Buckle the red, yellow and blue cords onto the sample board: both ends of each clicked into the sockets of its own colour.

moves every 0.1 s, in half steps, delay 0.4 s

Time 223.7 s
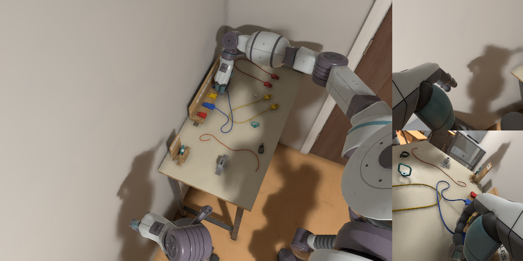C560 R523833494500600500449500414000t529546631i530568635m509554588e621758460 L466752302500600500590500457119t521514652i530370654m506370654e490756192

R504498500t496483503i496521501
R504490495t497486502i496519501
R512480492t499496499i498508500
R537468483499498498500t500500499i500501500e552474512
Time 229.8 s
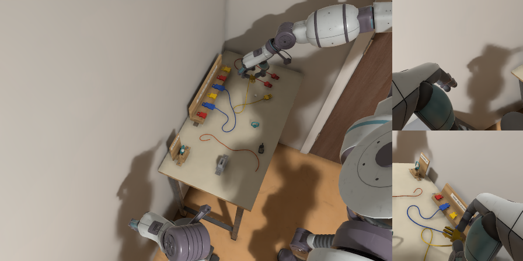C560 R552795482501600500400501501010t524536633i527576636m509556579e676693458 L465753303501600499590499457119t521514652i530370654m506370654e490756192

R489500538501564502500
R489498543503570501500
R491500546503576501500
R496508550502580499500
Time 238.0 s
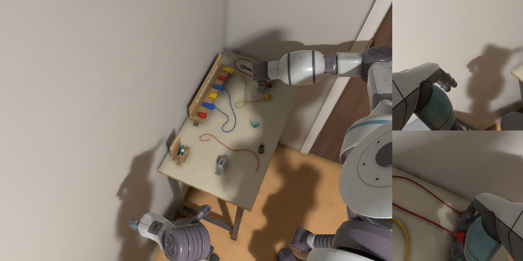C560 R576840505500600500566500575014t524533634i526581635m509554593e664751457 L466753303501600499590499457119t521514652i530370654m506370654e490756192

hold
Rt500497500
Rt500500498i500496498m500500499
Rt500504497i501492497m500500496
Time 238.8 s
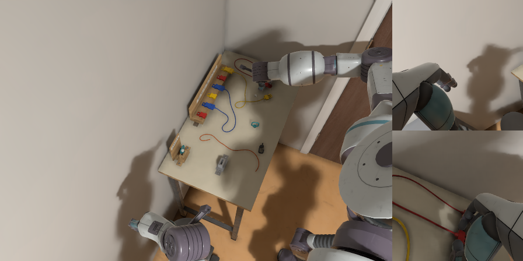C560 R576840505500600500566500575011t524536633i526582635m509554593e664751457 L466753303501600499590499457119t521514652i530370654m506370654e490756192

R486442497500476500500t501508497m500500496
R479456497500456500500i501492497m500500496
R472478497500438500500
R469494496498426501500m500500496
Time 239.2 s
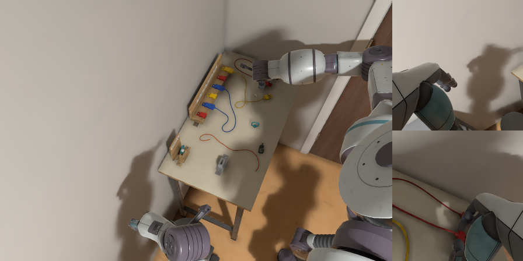C560 R576837505500600500565500576008t524538632i527580634m509554587e664749457 L465753303501600499590499457119t521514652i530370654m506370654e490756192

R468498494498422501500
R468500494501422502500
R466500495499420503500m500502498
R467500497499420503500
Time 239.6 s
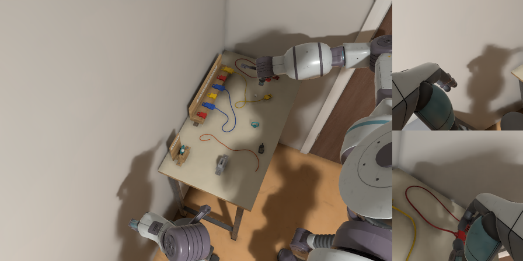C560 R572828505501600500539499592008t525538632i526580635m509554582e668737459 L466753302501600499590499457119t521514652i530370654m506370654e490756192

R470500498499422503500
R472500497499424503500
R472500497499426503500
R476500499498438501500
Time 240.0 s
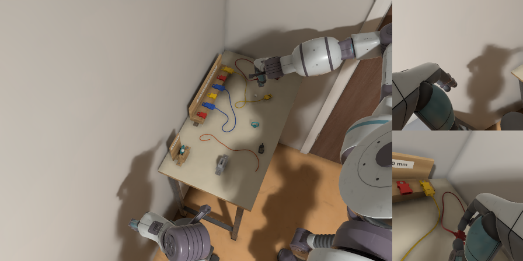C560 R566828504501600500490500599008t525538632i526580635m509554580e672723461 L466753303501600499590499457119t521514652i530370654m506370654e490756192

R478500500498450501500
R481500500499456503500
R483502499499458503500
R483500499498458501500
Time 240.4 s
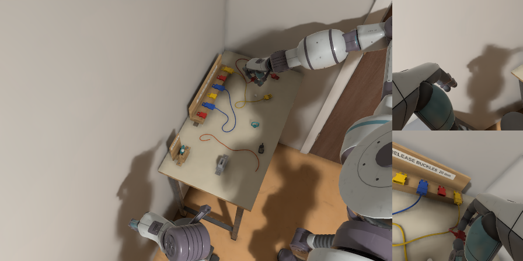C560 R559828503501600500432501573009t525538632i526580635m509556578e673714461 L466753303501600499590499457119t521514652i530370654m506370654e490756192

R483500499500460500500
R484500501500460500500
R483502499500458500500
R478500500500452500500
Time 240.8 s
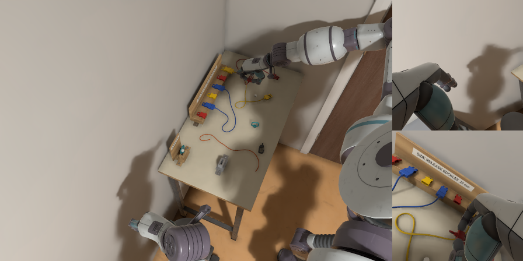C560 R554828502501600500411501545009t525538632i526580635m509556578e672717461 L466753303501600499590499457119t521514652i530370654m506370654e490756192

R478500500500448500500
R477500501500442500500
R472502501500432500500
R468502502499424498500
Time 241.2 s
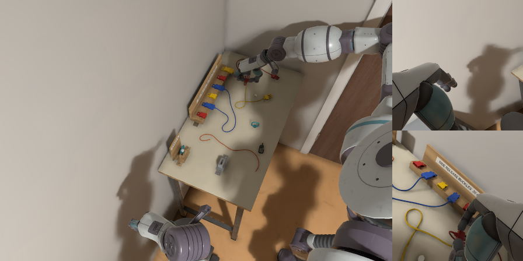C560 R551828502501600500401501517009t525538632i526580635m509556578e671726461 L466753303501600499590499457119t521514652i530370654m506370654e490756192

R466502503499420498500
R467506507501422497500
R469514508501424497500
R471518507502434496500
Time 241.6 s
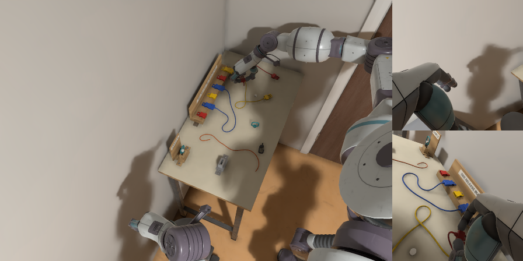C560 R546828502500600501404500473009t525538632i526580635m509556578e663744459 L466753303500600499590499457119t521514652i530370654m506370654e490756192

R475520506502452496500
R484516508502472496500
R490510506502488496500
R495506503
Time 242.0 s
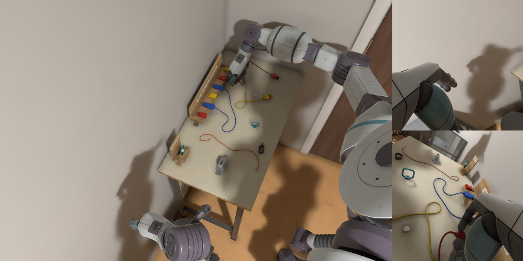C560 R539829503499600500429499429009t525538632i526580635m509556578e638759459 L466753303500600499590499457119t521514652i530370654m506370654e490756192

hold
hold
hold
R501498502
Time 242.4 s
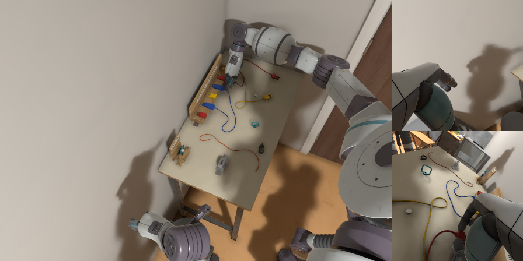C560 R534832505499600499455499411009t525538632i526580635m509556578e623761458 L465753303500600499590499457119t521514652i530370654m506370654e490756192

R500496504498500501500
R500494507
R498496508498498501500
R499496506
R497500502
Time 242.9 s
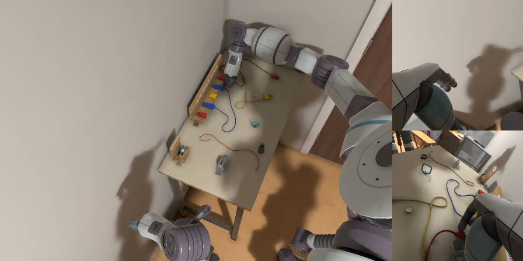C560 R534833505500600500455500411009t525538632i526580635m509556578e622761458 L465753303501600499590499457119t521514652i530370654m506370654e490756192

R496502500
R493504500
R493504500
R493504500
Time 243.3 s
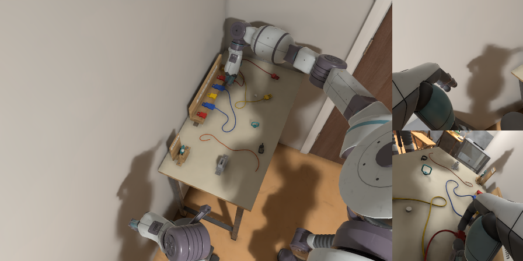C560 R534832507499600499455499411009t525538632i526580635m509556578e620761459 L466753303500600499590499457119t521514652i530370654m506370654e490756192

R496502500
R494500502
R493498504
R493498504
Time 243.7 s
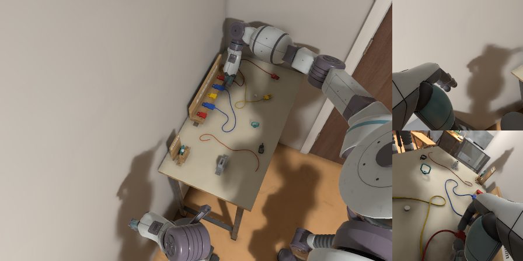C560 R533832507499600499455499411009t525538632i526580635m509556578e618761458 L466753303500600499590499457119t521514652i530370654m506370654e490756192

R494498506
R492498505
R490500506
R489500505
